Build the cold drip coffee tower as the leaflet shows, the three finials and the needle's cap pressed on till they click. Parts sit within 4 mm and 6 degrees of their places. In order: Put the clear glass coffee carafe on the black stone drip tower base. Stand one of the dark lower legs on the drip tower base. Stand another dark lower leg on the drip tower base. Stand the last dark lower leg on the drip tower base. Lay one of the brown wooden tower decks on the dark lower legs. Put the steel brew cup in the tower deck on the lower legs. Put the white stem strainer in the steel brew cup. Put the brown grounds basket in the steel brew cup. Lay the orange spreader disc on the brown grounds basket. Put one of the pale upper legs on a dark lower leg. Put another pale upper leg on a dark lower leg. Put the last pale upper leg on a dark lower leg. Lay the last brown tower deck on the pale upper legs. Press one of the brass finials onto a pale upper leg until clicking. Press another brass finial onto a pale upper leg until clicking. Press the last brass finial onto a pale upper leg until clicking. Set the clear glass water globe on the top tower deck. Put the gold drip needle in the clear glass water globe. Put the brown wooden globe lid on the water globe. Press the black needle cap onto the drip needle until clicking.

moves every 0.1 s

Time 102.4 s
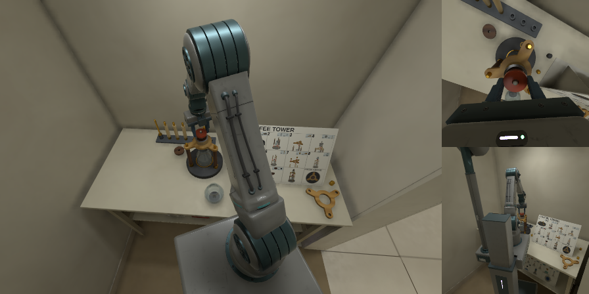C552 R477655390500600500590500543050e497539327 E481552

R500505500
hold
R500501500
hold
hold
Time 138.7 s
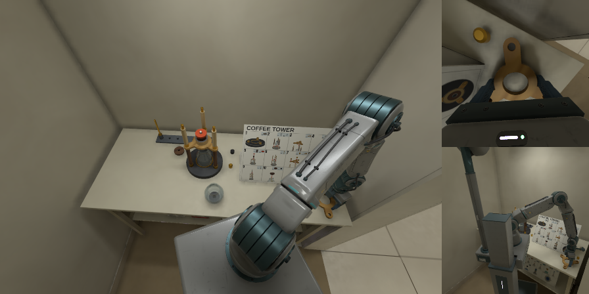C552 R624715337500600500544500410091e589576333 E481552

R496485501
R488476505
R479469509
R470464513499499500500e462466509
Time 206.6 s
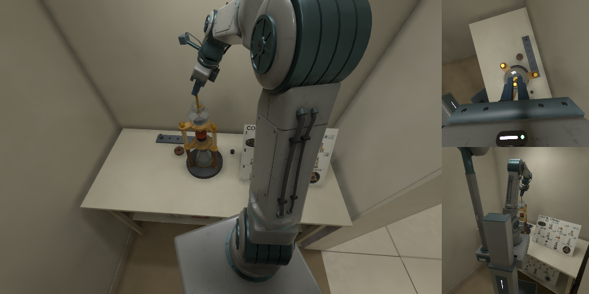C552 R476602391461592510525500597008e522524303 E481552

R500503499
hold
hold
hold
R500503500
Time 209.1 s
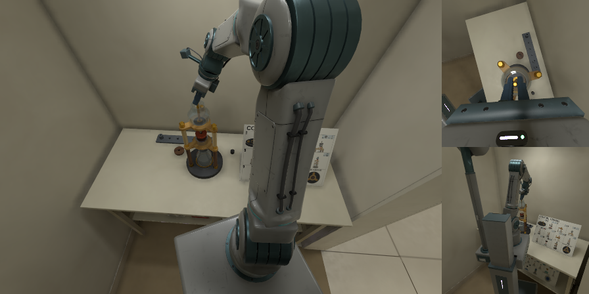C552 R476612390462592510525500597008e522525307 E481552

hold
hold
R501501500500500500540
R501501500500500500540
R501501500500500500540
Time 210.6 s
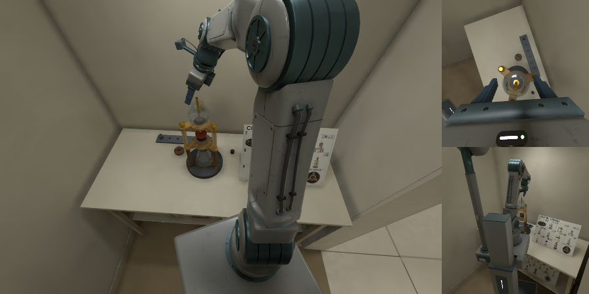C552 R472606393463592513532499595078e521524306 E481552

R468509519500515499500
R466513520499518499500
R467515520499519499500
R471516519500519499500
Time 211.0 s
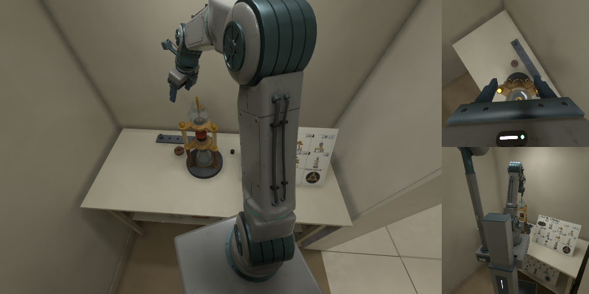C552 R460610400469593519552500585078e514528313 E481552

R473517517500518500500
R475519515500518500500
R478522514500519499500
R482526511500519499500
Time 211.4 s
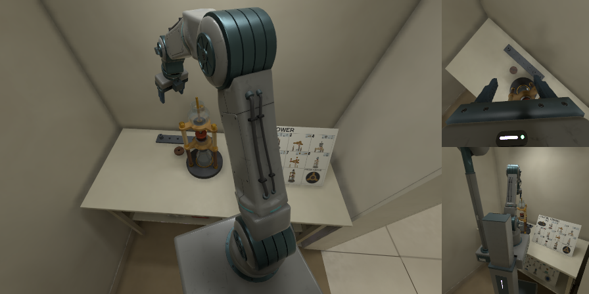C552 R448619407477593527575499566078e504532320 E481552

R487530508499518499500
R492531506499518500500
R495532504499518500500
R496532503500518499500
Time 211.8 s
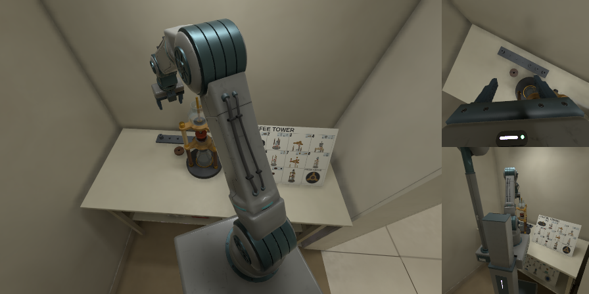C552 R445632410485594531590500545078e495537323 E481552

R497533503500518499500
R497533503499519500500
R498532502499519500500
R497532502499518500500
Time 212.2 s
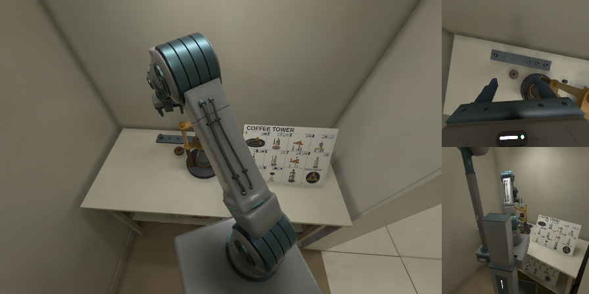C552 R443645411494594532598499519078e485544326 E481552

R497533502499518500500
R498534502499518500500
R498533502499518500500
R498533501499518500500
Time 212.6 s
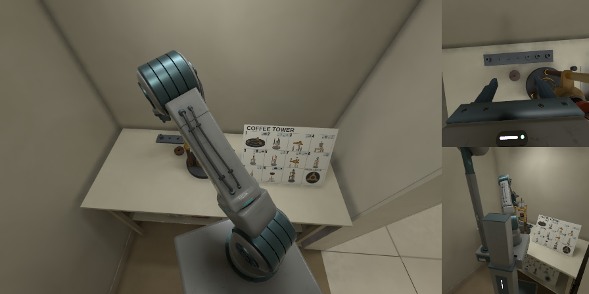C552 R442658412503595531600500493078e475552328 E481552

R497535500499518500500
R497536499499518500500
R497536498499518500500
R498536497499518500500
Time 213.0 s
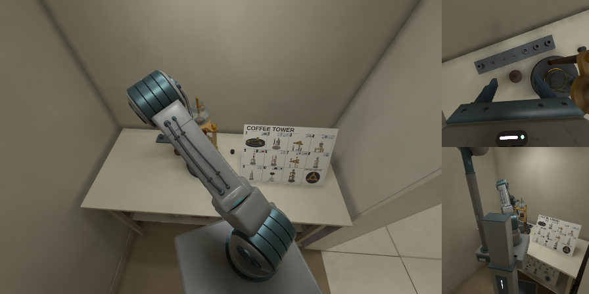C552 R441673411511595528594499467078e465563330 E481552

R497538496499518501500
R497541496499519501500
R498542496499518501500
R499541497499516500500
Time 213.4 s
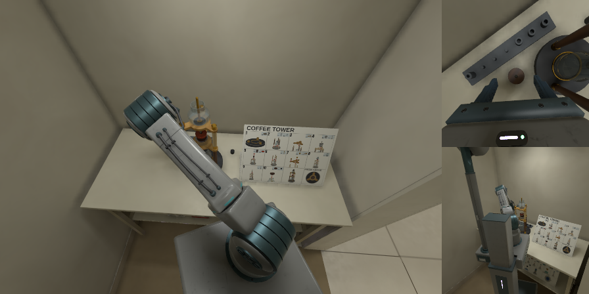C552 R441689409516596523582499443078e458577333 E481552

R500538498499514500500
R500531499500509500500
R500523499
R500512499
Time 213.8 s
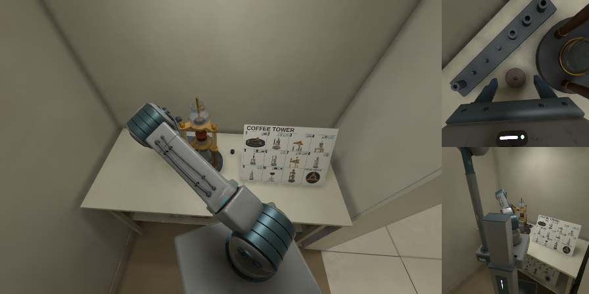C552 R440700409519596520575499434078e454588335 E481552

R500505500500500501500
hold
hold
R500509500
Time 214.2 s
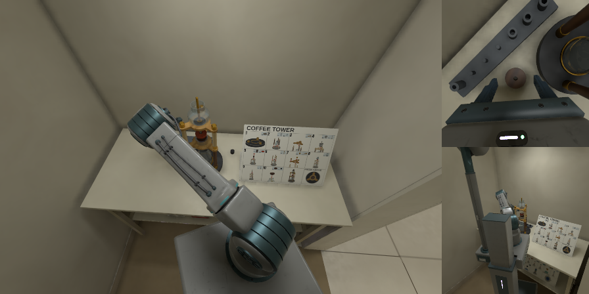C552 R440701409518596520575500434078e454588335 E481552

R500518500
R500524501
R500522501
R501518500
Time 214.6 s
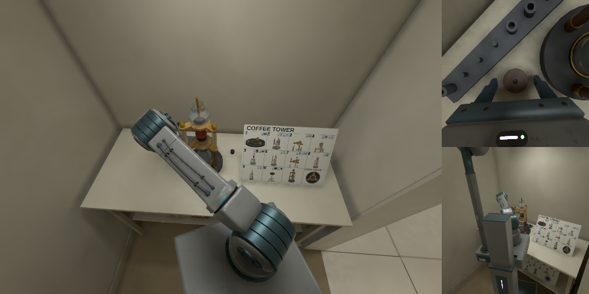C552 R440709409519596520575499434078e454594337 E481552

R500513500501500500500
R500508500
hold
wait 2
R500501500500500500460
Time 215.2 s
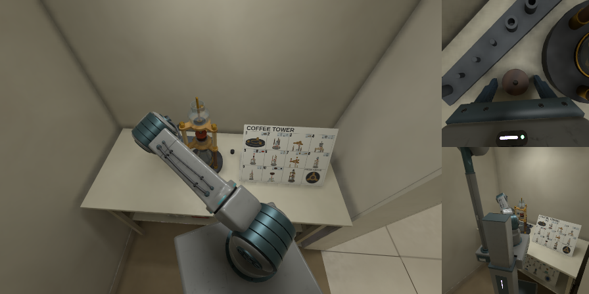C552 R440713409519596521575500434078e453597337 E481552

R500501500500500500460
R500501500500500500460
R500501500500500500490
R500494500500499500490
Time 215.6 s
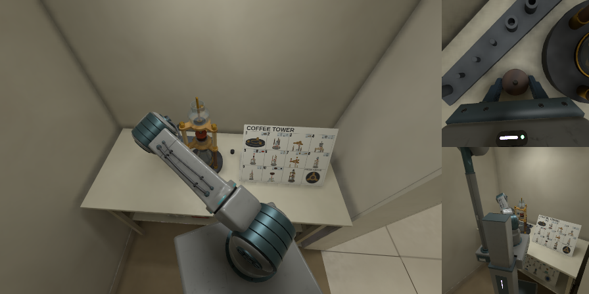C552 R440713409519596521576500434057e453597337 E481552

R500482500500499500490
R501467501500498500500
R501456501500497500500
R502448503500495500500
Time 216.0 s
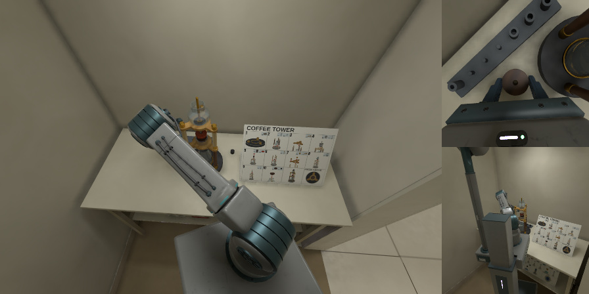C552 R440700409518596522577500437057e455587335 E481552

R502445503499494500500
R503444503499494499500
R504444503500494499500
R504444502500494500500
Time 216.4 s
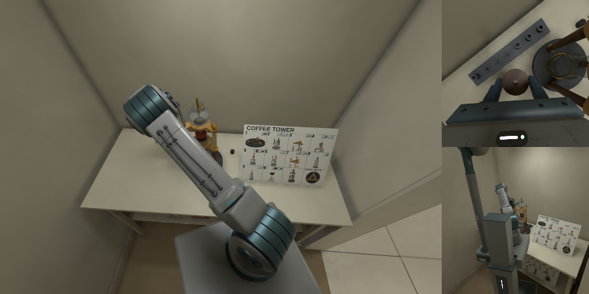C552 R441680411516596523582499443057e460571331 E481552

R504444501500494500500
R505444500500494500500
R506444499500493500500
R507444498499493500500
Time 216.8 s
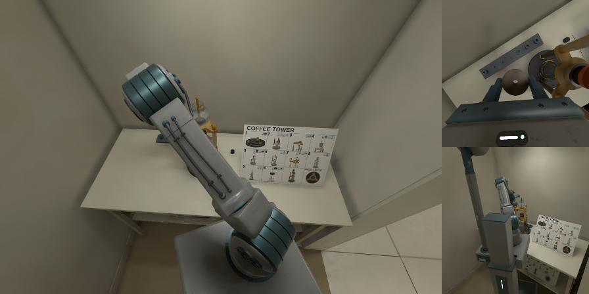C552 R443656411514596524587500451057e468556325 E481552

R508444496499493499500
R509445494500493499500
R510445492500493500500
R513446490500494500500
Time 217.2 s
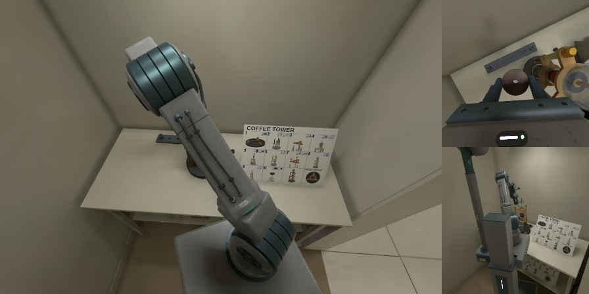C552 R446632409512596526592499460057e477544319 E481552

R516448489500494500500
R521451486500494500500
R526454483499494500500
R534461480499495500500
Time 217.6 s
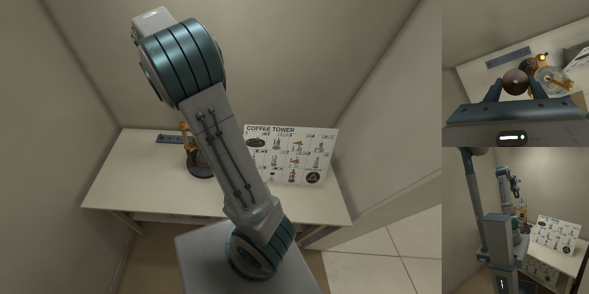C552 R455608403509596526595500470057e488533310 E481552

R540470478500495500500
R542480477500496499500
R539489479
R530498484
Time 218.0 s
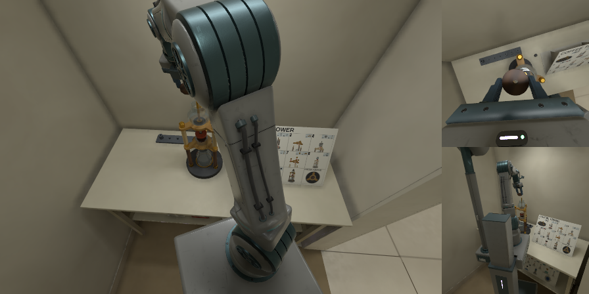C552 R472598394508596527597499475057e501525299 E481552

R520505490499500500500
R511507494
hold
R501502500
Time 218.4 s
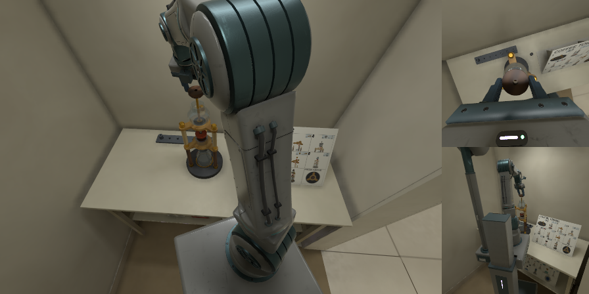C552 R477599391507596526597499475057e506523296 E481552

hold
hold
R500502500501500500500
R499504500
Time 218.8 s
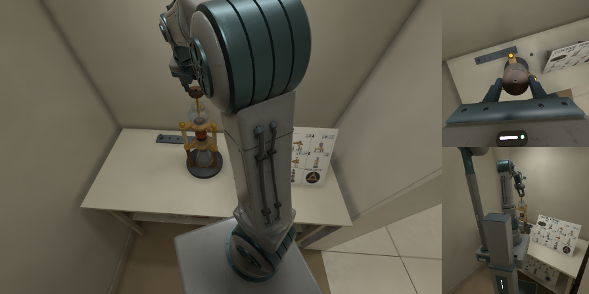C552 R477600391508596527597499475057e506523296 E481552

R499506500501500500500
R500507501
R500506500
R500506500
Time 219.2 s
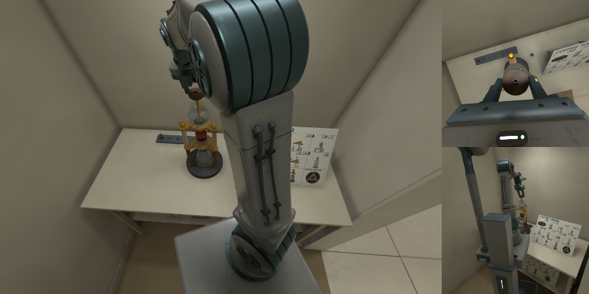C552 R477602391508596527597499475057e505523296 E481552

R500506500
R500507500
R500507500
R500506500
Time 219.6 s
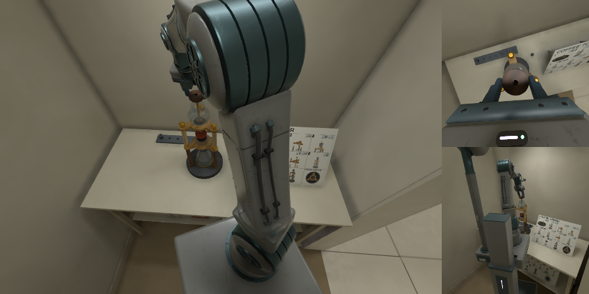C552 R477605391508596527597499475057e505524297 E481552

R500506500
R500506500
R500506500
R501506500
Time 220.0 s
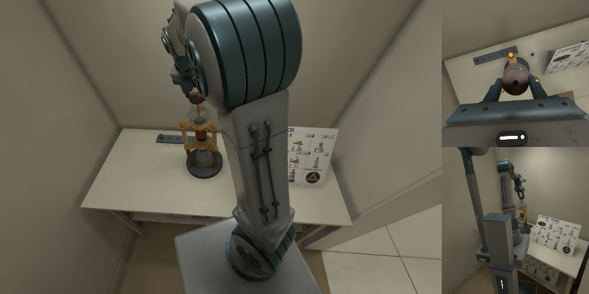C552 R477606391508596527597499475057e504524297 E481552

R501507500
R500507500
R500507500
R500506500
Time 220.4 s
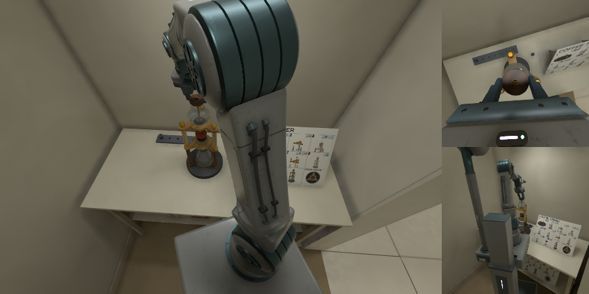C552 R477609391508596527597499475057e504524298 E481552

R500506500
R500506500
R500507500
R500507500
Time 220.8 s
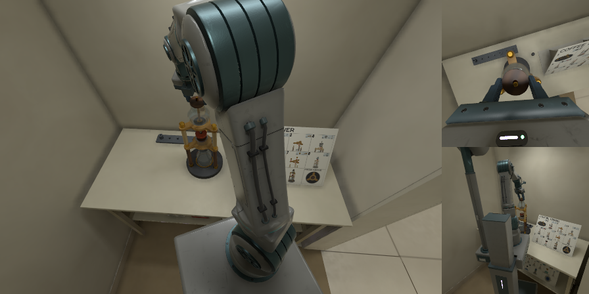C552 R477611391508596527597499475057e503524298 E481552

R500507499
R500506499
R500505500
hold
R500501500
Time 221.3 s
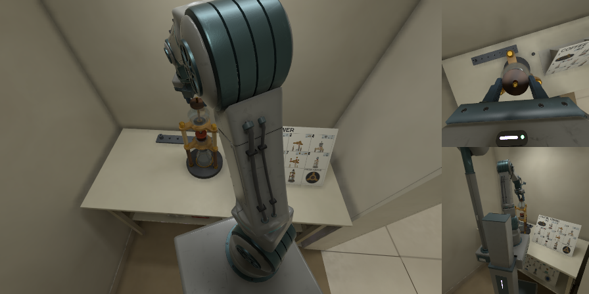C552 R477613391507596528597500475057e503524299 E481552

hold
hold
hold
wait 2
R500501500500500500515
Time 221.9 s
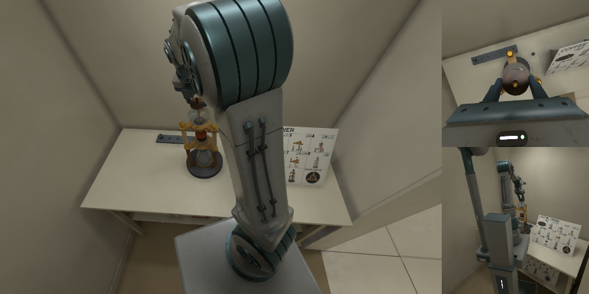C552 R477613391508596527597500475057e503524299 E481552

hold
hold
hold
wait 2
R501494502
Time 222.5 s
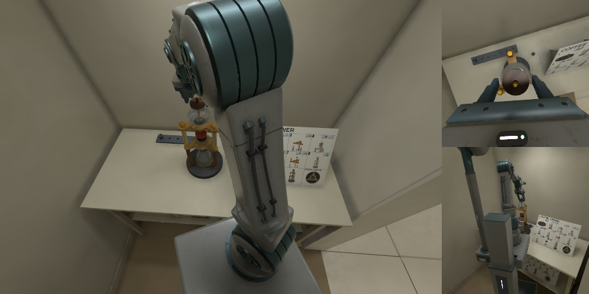C552 R477613391508596527597499475072e503524299 E481552

R503487504499499500500
R505486508498499501500
R507489513497499501500
R511494519497498501500
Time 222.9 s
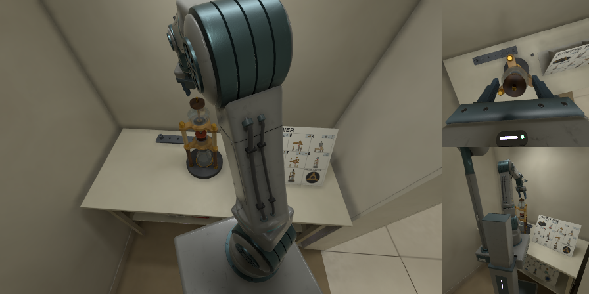C552 R479607395506597524597500477072e503525300 E481552

R515499523497498501500
R521509524496498501500
R525520524494497501500
R528532521493496501500
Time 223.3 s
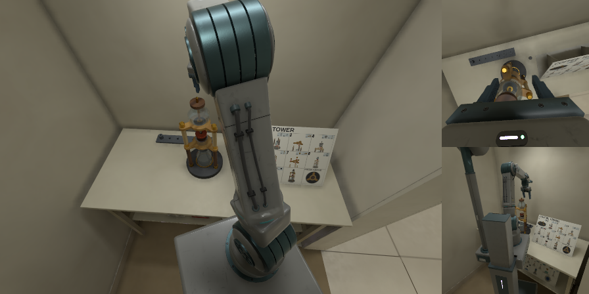C552 R489612405504598518598500480072e502528310 E481552

R530541518492496501500
R527548513492496502500
R523552509492496502500
R519555505492495501500
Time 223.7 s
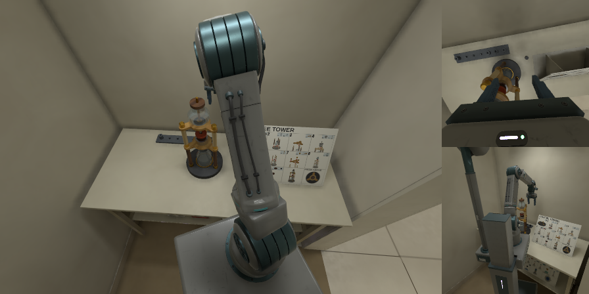C552 R499631410501600506599500486072e502536324 E481552

R516556502491495501500
R514556501491496501500
R513556500492496501500
R513556499492496501500
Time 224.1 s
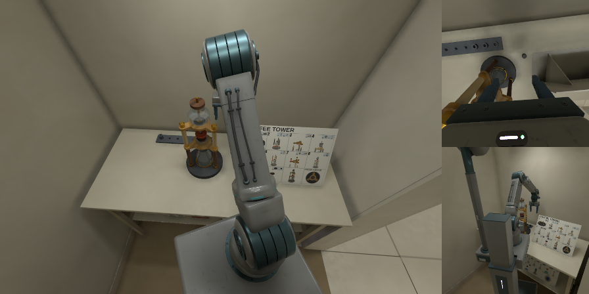C552 R505655410500600493600500493072e503547339 E481552

R513556498493496501500
R514556497493496500500
R515556497494497500500
R515556497496498500500
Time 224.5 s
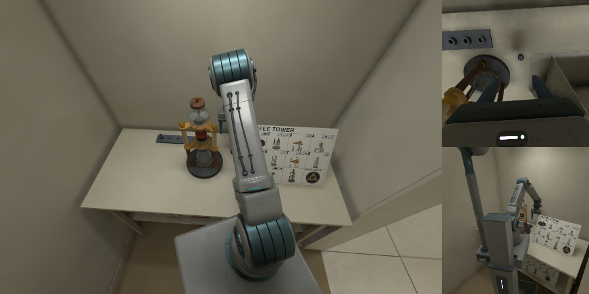C552 R511678409500599483600500498072e506561352 E481552

R515555497
R512549497
R510542497
R506533499
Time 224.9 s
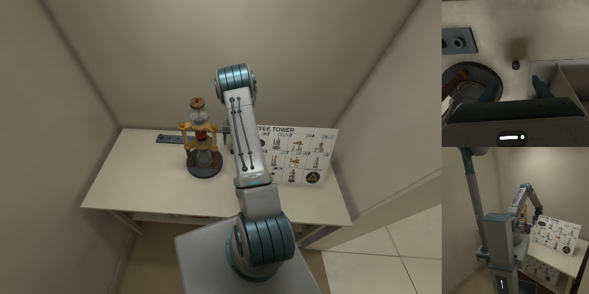C552 R516697408500598482600500499072e508573359 E481552

R503524499
R501513500
hold
hold
hold
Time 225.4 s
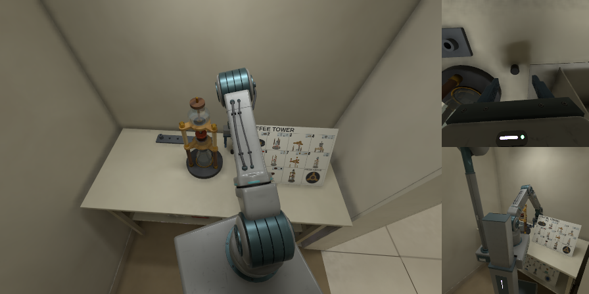C552 R516702408500598483600500499072e509577361 E481552

R500510500500500500470
R500520500
R500526500500501500500
R500524500
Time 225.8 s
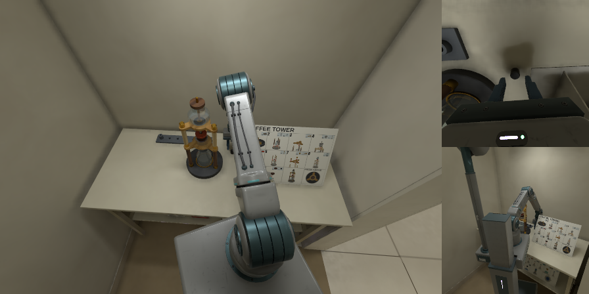C552 R516708408500598482600500498042e509582363 E481552

R500519499
R500514500
R500508500
R500504500
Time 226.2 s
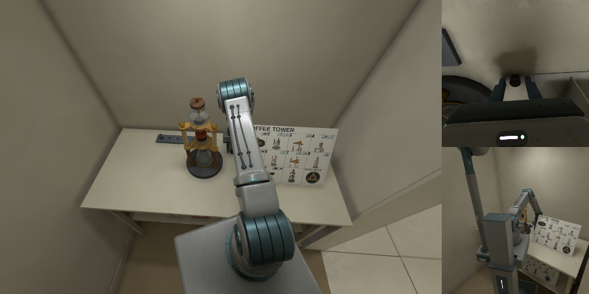C552 R516714407500598483600500498042e509587365 E481552

hold
hold
R500501500500500500460
R500501500500500500460
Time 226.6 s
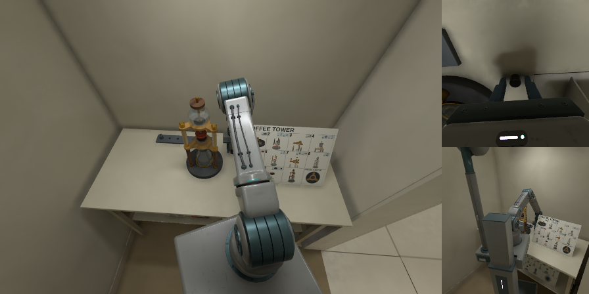C552 R516714407500598483600500498025e509587365 E481552

R500501500500500500460
hold
R500499500
R500489500e496489496
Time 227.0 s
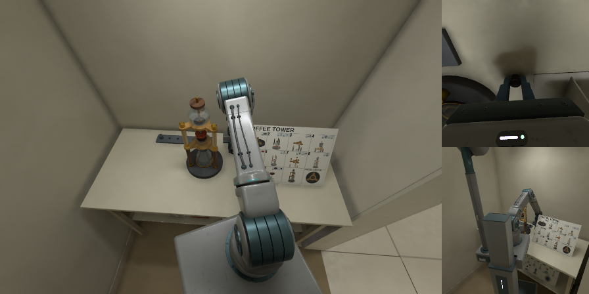C552 R516713407500598483600500498023e509587365 E481552

R500477500500499500500
R500463500
R500454500500499500500
R500448500
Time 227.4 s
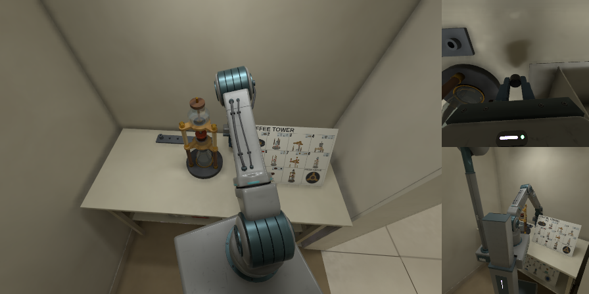C552 R516697408500599483600500499023e508576361 E481552

R500447500499499500500
R500446501499498500500
R500446501
R499446501500498500500
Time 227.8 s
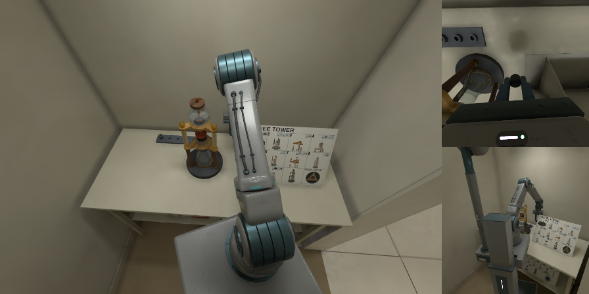C552 R516674408500599483600500501023e509561353 E481552

R499447501
R499447502500498500500
R499446503
R499446503499498500500
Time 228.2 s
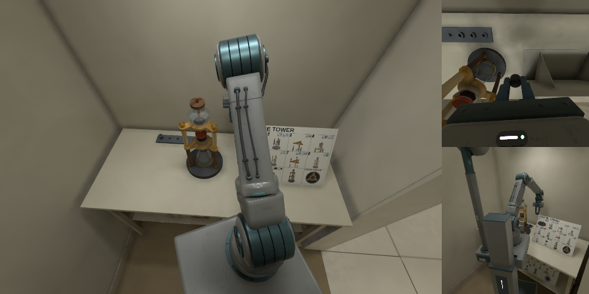C552 R516651409501599483600500503023e509550344 E481552

R498446503
R497447504499498500500
R496447506500498500500
R495448509
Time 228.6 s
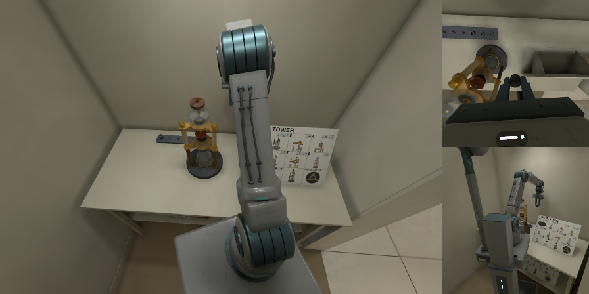C552 R514628411501599483600500506023e511544338 E481552

R492449511500499500500
R488451511499498500500
R483453509
R479461501500499500500
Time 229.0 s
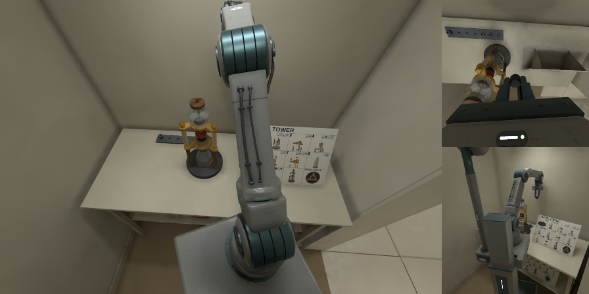C552 R509607415502598483600500508023e510544337 E481552

R476469492500499500500
R472474481
R469477473500499500500
R470482470
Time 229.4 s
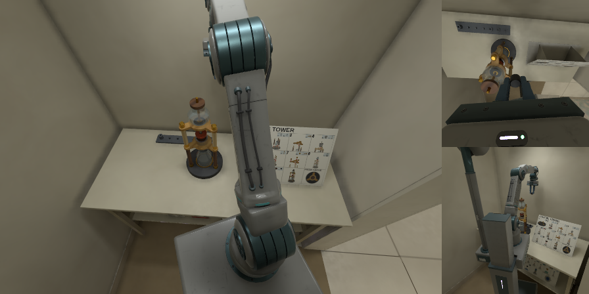C552 R497596407502599483600499509023e507539331 E481552

R471488471
R469497471e490487476
R466505471
R468511474
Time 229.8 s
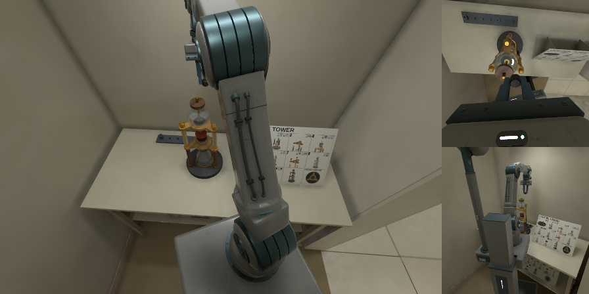C552 R484595395502599483600499509023e503533320 E481552

R474513480
R483515488
R491515493
R496510497
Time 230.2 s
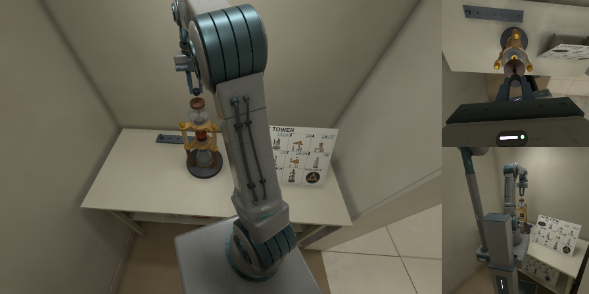C552 R477601390502598483600499509023e502532316 E481552

hold
hold
hold
R501503500
R501505500
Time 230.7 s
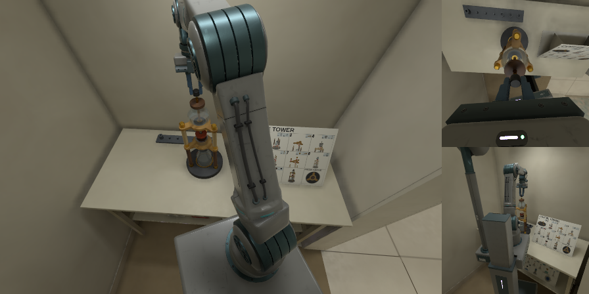C552 R477602390502598483600500509023e501532316 E481552

R500507500
R500507500
R500507500
R500506500
